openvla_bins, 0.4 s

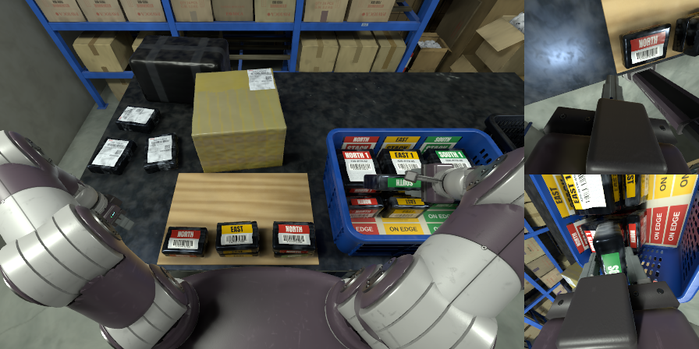R 430 23 694, -1 2 100, 0 100 -2, 48. L -422 157 759, 23 55 80, 89 21 -40, 0. Base. Head 0 55. Camera 901, 0 -57 -82

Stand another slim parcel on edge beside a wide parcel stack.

189 143 155 103 127 128 116 129 128 128 128 128 128 0 128 128 128 128 128
